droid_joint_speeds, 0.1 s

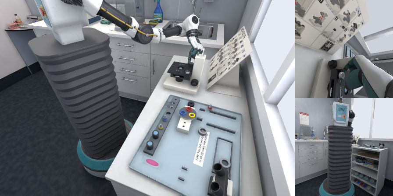R joints 45 9 44 -35 -108 72, 487 -416 957, -42 2 -91, -6 -100 0, 9, tips 14 30 125, 16 62 125, 6 45 62, -10 43 56, -22 42 51. Torso joints 449. Base. Camera -228 -880 1382, 48 60 -65, 77 -64 -3

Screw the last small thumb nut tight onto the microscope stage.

[-0.69, -0.07, 1.22, -0.26, 0.45, -1.30, 0.86, 0.000, -0.026, 0.001, 0.002, 0.024, 0.001, 0.000, 0.000, 0.000, 0.000, 0.000, 0.000, 0.000, 0.000, 0.000, 0.000, 0.000, 0.000, 0.00]
